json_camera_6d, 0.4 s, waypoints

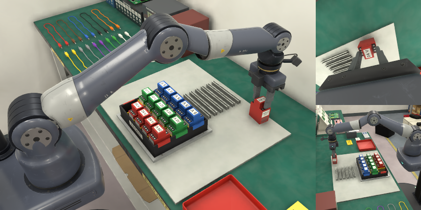R 337 -17 1002, 7 76 65, 43 57 -70, 43. Base. Camera 756, -7 -76 -65
{"arm": {"position": [0.337, -0.017, 1.002], "rotation": [0.902, -0.324, 0.285, 0.426, 0.568, -0.704], "gripper": 0.043}, "base": [0.000, 0.000, 0.000]}

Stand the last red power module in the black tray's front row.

{"arm": {"position": [0.337, -0.014, 1.005], "rotation": [0.902, -0.324, 0.284, 0.426, 0.569, -0.704], "gripper": 0.043}, "base": [0.000, 0.000, 0.000]}
